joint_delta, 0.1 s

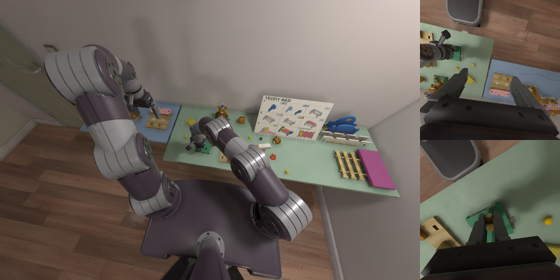R joints -42 77 10 58 0 35 60, 435 143 56, 0 0 -100, 31 95 0, 19. L joints 27 22 6 99 0 53 -27, 419 376 383, 0 0 -100, 0 100 0, 94. Torso joints 806. Base. Camera 10 13 909, 50 7 -86, 14 -99 0

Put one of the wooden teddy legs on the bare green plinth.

R495521490474502509514481 B500500500
